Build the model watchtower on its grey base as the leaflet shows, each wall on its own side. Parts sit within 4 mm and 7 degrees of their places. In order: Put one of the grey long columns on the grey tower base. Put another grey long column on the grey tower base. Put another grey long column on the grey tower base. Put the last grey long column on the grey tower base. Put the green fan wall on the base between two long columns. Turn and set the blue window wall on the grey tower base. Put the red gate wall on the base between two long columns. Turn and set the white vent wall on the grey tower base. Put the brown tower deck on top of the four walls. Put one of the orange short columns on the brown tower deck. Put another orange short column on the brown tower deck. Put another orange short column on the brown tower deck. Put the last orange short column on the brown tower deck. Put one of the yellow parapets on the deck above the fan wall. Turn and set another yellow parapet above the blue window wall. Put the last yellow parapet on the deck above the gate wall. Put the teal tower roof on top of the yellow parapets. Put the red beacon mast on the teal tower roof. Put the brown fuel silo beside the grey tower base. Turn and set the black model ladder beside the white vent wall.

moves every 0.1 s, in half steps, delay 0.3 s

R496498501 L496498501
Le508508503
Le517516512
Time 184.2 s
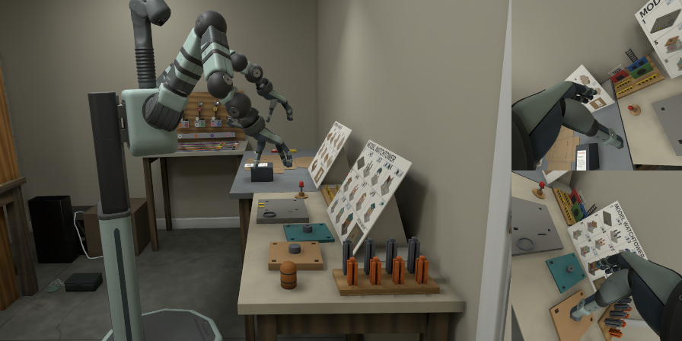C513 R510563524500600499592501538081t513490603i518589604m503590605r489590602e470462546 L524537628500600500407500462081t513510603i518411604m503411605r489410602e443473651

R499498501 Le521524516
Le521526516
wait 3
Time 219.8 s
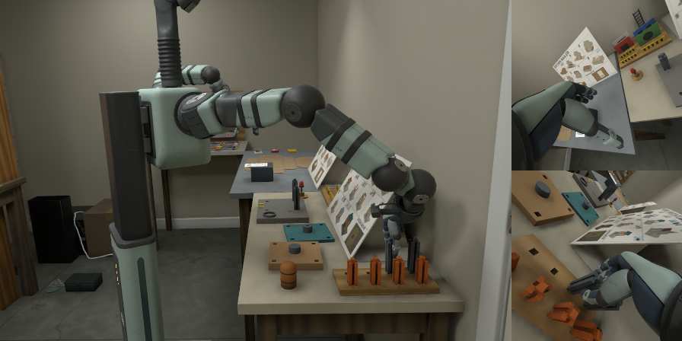C513 R579603463501600501502499600018t512518604i513560605m506537562r492534555e525517455 L490553645500600500412500453081t513510603i518411604m503411605r489410602e410491662

hold
Rt500504500i500497500
Rt500504500i500496500
hold
Rt500503500i500496500
Rt500503500i500496500
Rt500501500i500499500
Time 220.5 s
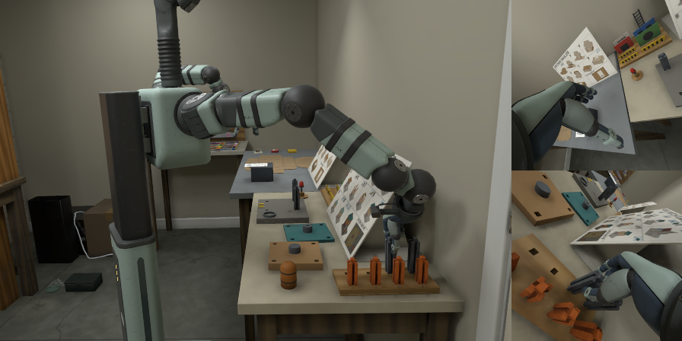C513 R579603463501600501502499600010t513524604i512556605m506537562r492534555e525516455 L490553645500600500412500453081t513510603i518411604m503411605r489410602e410491662

Rt500502499i500499499m500500498r500500499
R499494501t500504499i500497499r500500498
R497476500m500500498
R497454500m500500498r500500498
R496426499
R494406500
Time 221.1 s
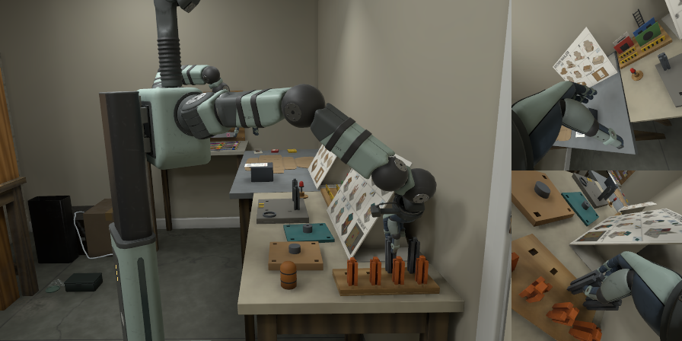C513 R579601463501600501502499600008t513525604i513555605m506537561r492534554e525515455 L490553645500600500412500453081t513510603i518411604m503411605r489410602e410491662

R491394506
R488394514
R474412536e473416518
R459436562e473410532
R451468581e479418548
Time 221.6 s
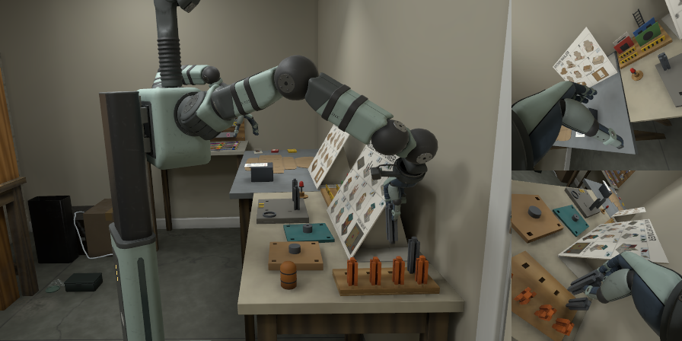C513 R578579464501600501502499600008t512525604i513555605m506537559r492534553e522502456 L490553645500600500412500453081t513510603i518411604m503411605r489410602e410491662

R446500591500502500500
R445516595
R445520593
R445522593
R445522593
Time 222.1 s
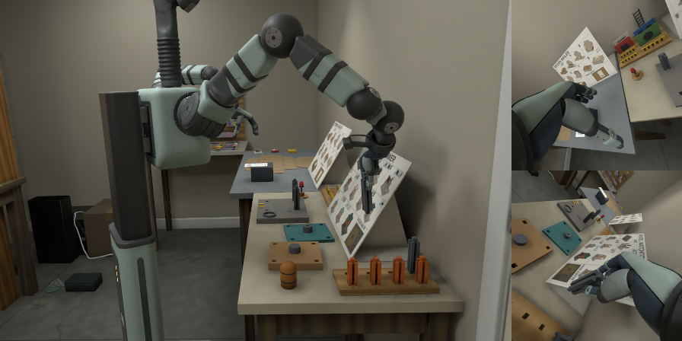C513 R566570486501600500502500600008t512525604i513555605m506537559r492534553e516477469 L490553645500600500412500453081t513510603i518411604m503411605r489410602e411491662

R443520594
R445520593
R445522593
R445522593e508496540
R446520591501502501500e511500543
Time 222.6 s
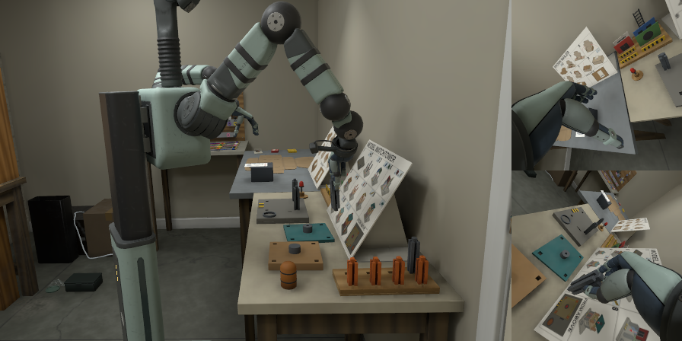C513 R552576509501600500502500600008t512525604i513555605m506537559r492534553e516471480 L490553645500600500412500453081t513510603i518411604m503411605r489410602e411491662

R446520591
R446520591
R445520593
R445522593
R446522591
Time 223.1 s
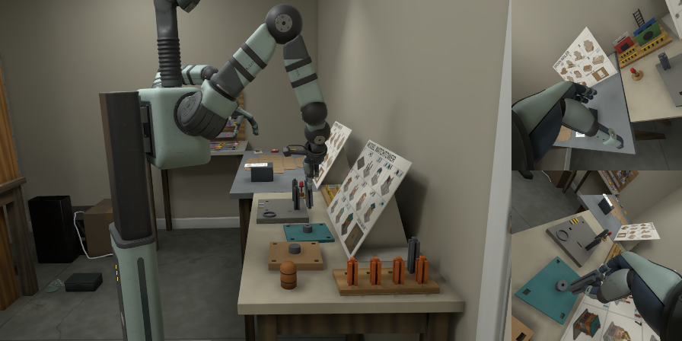C513 R536582537500600500503500600008t512525604i513555605m506537559r492534553e520470497 L490553645500600500412500453081t513510603i518411604m503411605r489410602e411491662

R446520591
R445520590
R445522590
R448522590
R451522584
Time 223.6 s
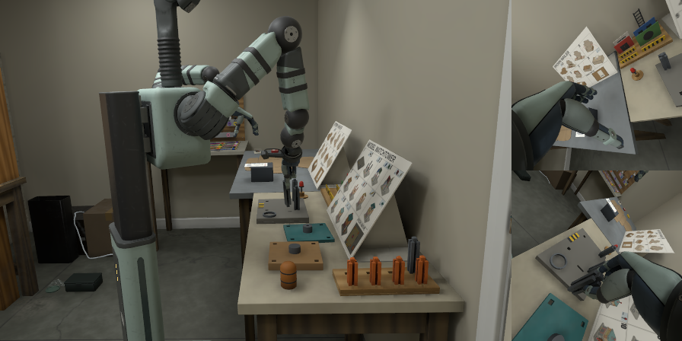C513 R523588560501600500503500600008t512525604i513555605m506537559r492534553e521473515 L490553646500600500412500453081t513510603i518411604m503411605r489410602e411491662

R455522574
R465522553
R478520532e494522531
R491512511e504514510
R499502501e504506501
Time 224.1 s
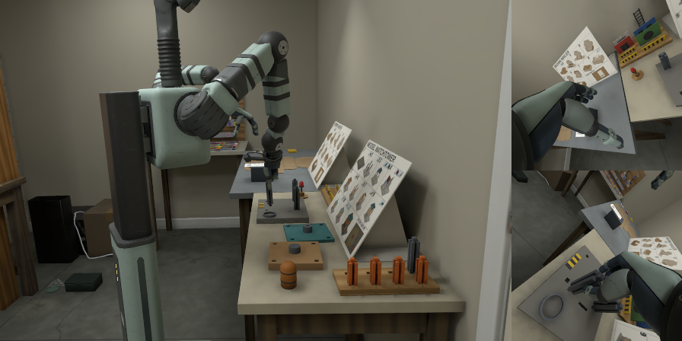C513 R509595585501600501503499600008t512525604i513555605m506537559r492534553e513480541 L490554646500600500412500453081t513510603i518411604m503411605r489410602e410491662

R500498497e503502500
Re501500499
hold
hold
hold
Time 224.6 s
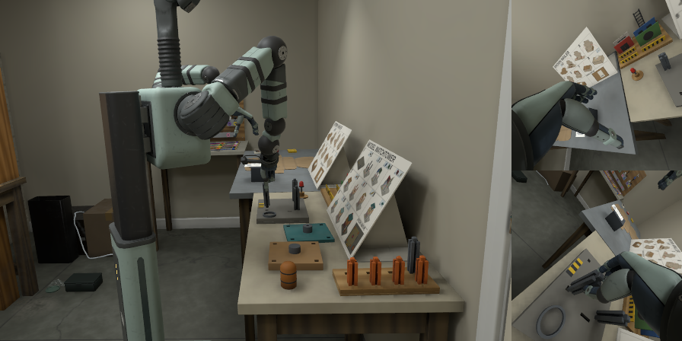C513 R508596587501600501503499600008t512525604i513555605m506537559r492534553e513482542 L490554646500600500412500453081t513510603i518411604m503411605r489410602e411491662

hold
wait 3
R500500494
R502500493
hold
hold
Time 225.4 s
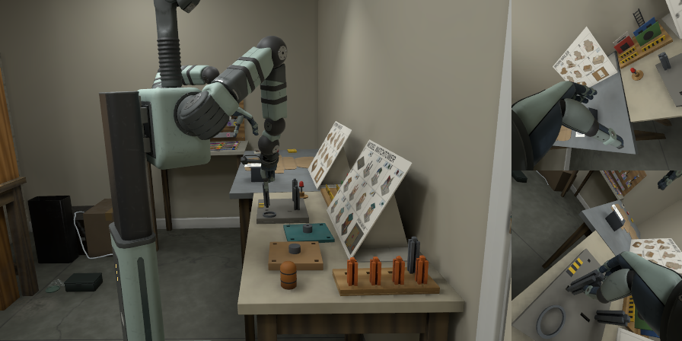C513 R508596586501600501503499600008t512525604i513555605m506537559r492534553e513482542 L490554646500600500412500453081t513510603i518411604m503411605r489410602e410491662

hold
hold
hold
R500500497
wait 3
R500500497501504501500
R500500497504508504500t501503500
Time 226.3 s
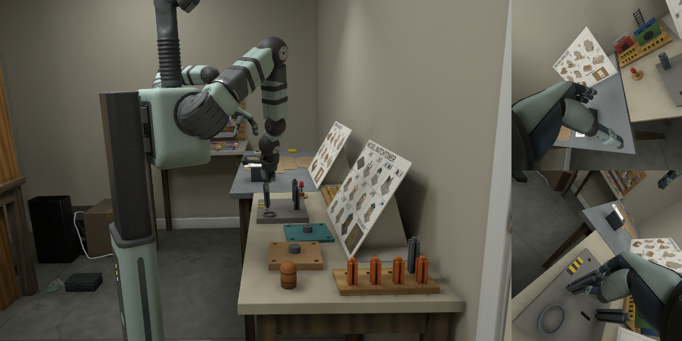C513 R509596586501600501503499600008t512525604i513555605m506537559r492534553e514482542 L490554646500600500412500453081t513510603i518411604m503411605r489410602e410491662

R499502496504508504500
R500502497504508504500
R500502497506508503500
R500502497506506503500
R499504499
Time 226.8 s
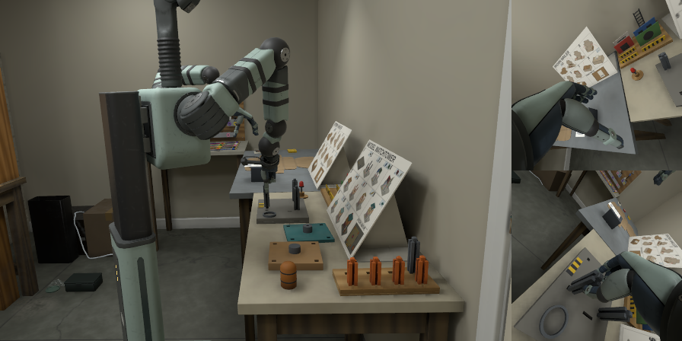C513 R509597586498600504509497600008t513525605i513555605m506537559r492534553e516483541 L490554646500600500412500453081t513510603i518411604m503411605r489410602e410491662

R499506499501500501500
R499508499
R500508497
R500508497
R499510499
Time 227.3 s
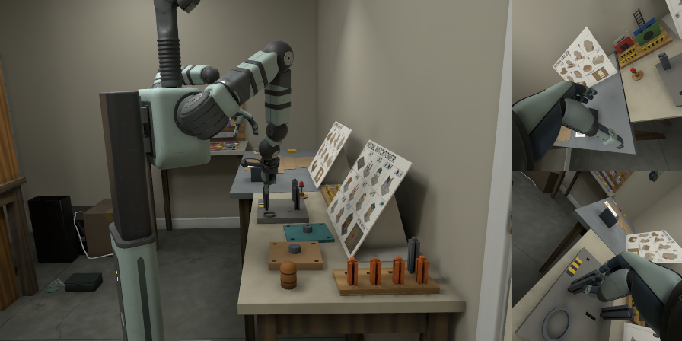C513 R509598586496600506511494599008t513525605i513555605m506537559r492534553e518485540 L490554646500600500412500453081t513510603i518411604m503411605r489410602e410491662

R499510499
R499510496
R500506497
hold
hold
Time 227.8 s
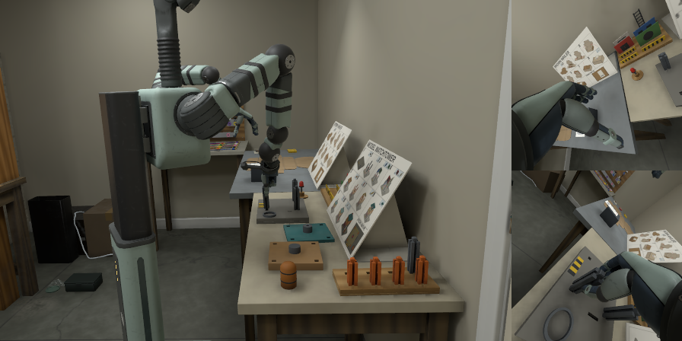C513 R509601586496600506511494599008t514525605i513554605m506537559r492534553e519488541 L490553646500600500412500453081t513510603i518411604m503411605r489410602e410491662

R499484496
R500472497500500503500
R501478499497498506500
R503490497497494508500
R503498497498496507500
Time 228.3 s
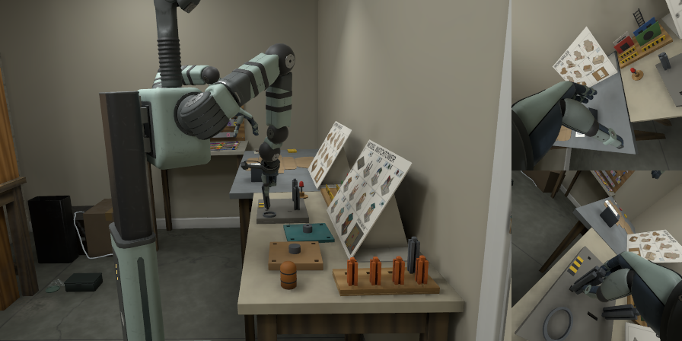C513 R509599586496600506511494599008t513525605i513555605m506537559r492534553e519487541 L490554646500600500412500453081t513510603i518411604m503411605r489410602e410491662

Rt499503499
hold
hold
hold
hold
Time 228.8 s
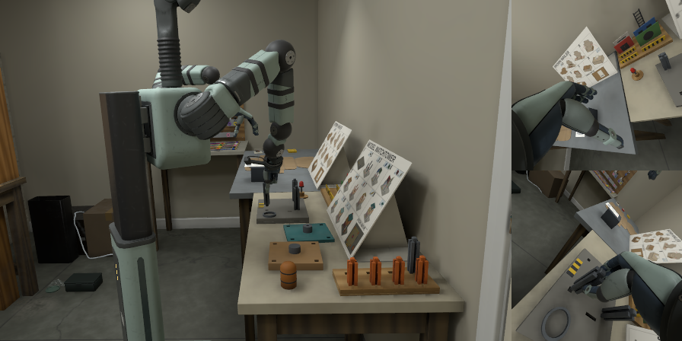C513 R510597586491599504509497600008t513525605i513555605m506537559r492534553e519485539 L490554646500600500412500453081t513510603i518411604m503411605r489410602e410491662

hold
R500506497501498504500
R500512497501498507500
R500510497501500507500
hold
hold
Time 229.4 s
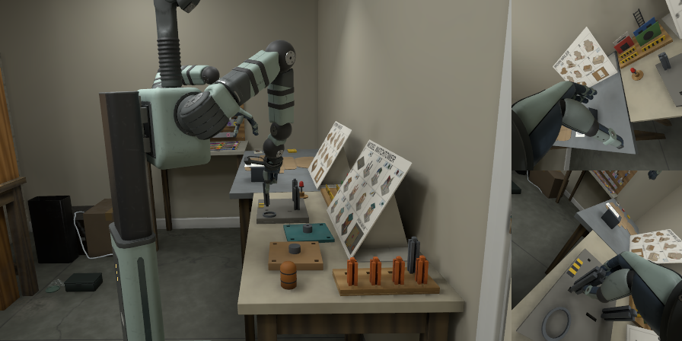C513 R509598586490599504509497600008t512525605i513555605m506537559r492534553e520486538 L490553646500600500412500453081t513510603i518411604m503411605r489410602e410491662

hold
hold
hold
hold
hold
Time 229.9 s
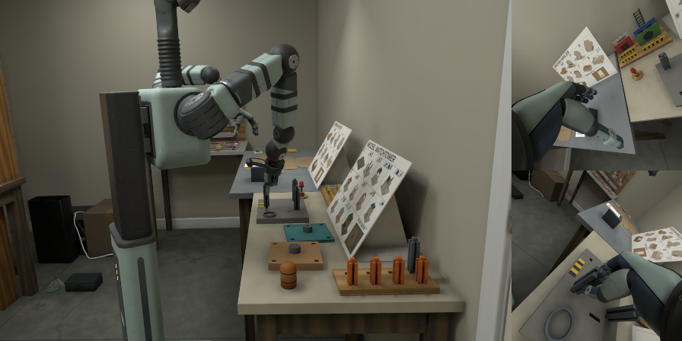C513 R509599586487599505509496600008t512525605i513555605m506537559r492534553e522488538 L490554646500600500412500453081t513510603i518411604m503411605r489410602e410491662

R499502499
R499506499
R499508499
R500508497
R500508497
R500508497
hold
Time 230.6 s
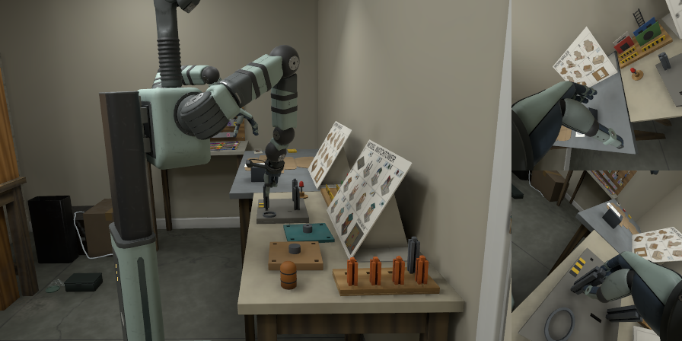C513 R509601586487599505509496600008t512525605i513555605m506537559r492534553e522489538 L490554646500600500412500453081t513510603i518411604m503411605r489410602e410491662

hold
hold
R499502499
R499504499
R500504497
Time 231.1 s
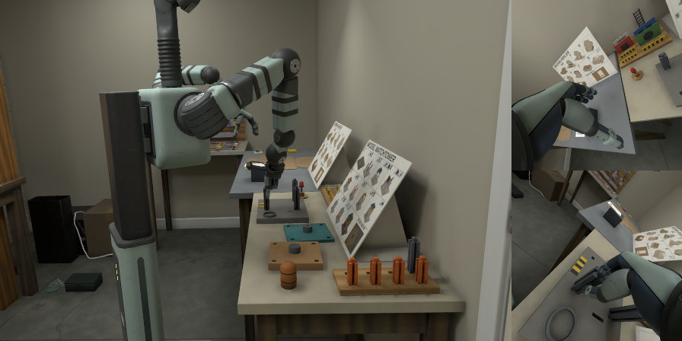C513 R509602586487599505509497600008t512525605i513555605m506537559r492534553e523490539 L490554646500600500412500453081t513510603i518411604m503411605r489410602e410491662

R500504497
hold
hold
R499500496
hold
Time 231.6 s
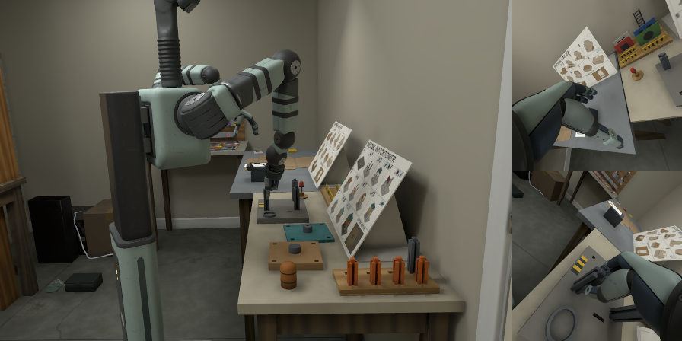C513 R510604586487599505509496600008t512525605i513555605m506537559r492534553e523492539 L490553646500600500412500453081t513510603i518411604m503411605r489410602e410491662

Ri500498500
Rt500501500i500499500
R499498499t500499500i500500499
Ri500501500
Rt500499500i500501500
Rt500499500i500501500
Rt500497500i500503500
R500496497t500494500i500505500m500500501r500500501
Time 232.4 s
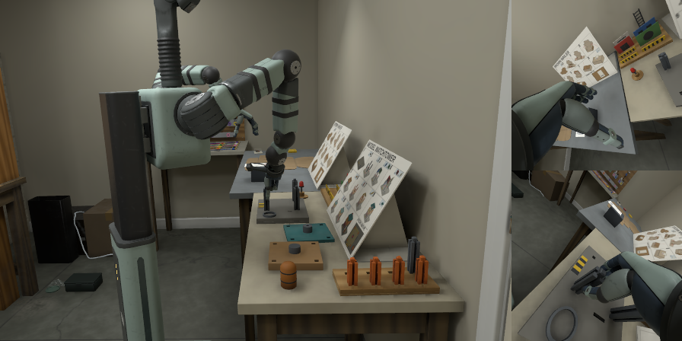C513 R509604586487599505509497600010t512524605i513556605m506537559r492534553e523492539 L490554646500600500412500453081t513510603i518411604m503411605r489410602e410491662

R500492497i500503500m500500502r500500502
R500476497i500502500r500500502
R497454497m500500502r500500502
R497428497
R500410494500502500500
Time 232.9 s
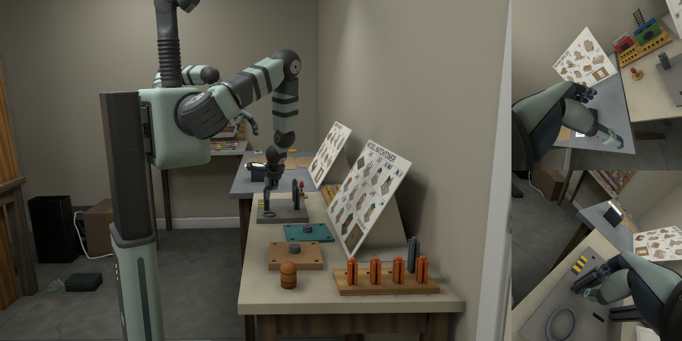C513 R510602586487599505509497600017t512518605i513560605m506537560r492534554e522489538 L490554646500600500412500453081t513510603i518411604m503411605r489410602e410491662

R513408476500502497500
R526416455500500497500
R542444431500498494500
R554470415499498493500
R559484409499498493500
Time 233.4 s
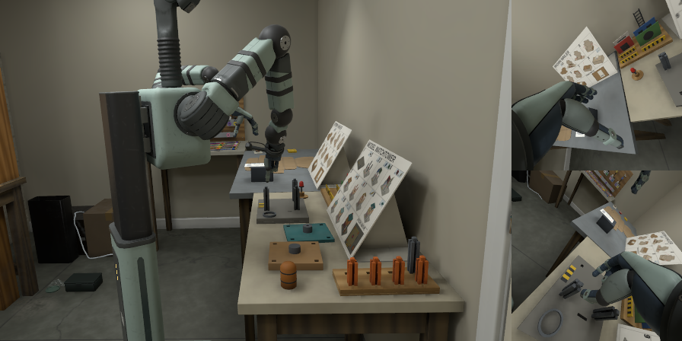C513 R511581583488599505509496599018t512518605i513561605m506537562r492534555e513470526 L490554646500600499412500453081t513510603i518411604m503411605r489410602e410491662

R559486409500498492500
R557486409499498490500
R557484409497498491500
R557484409497498491500
R558484408497498491500
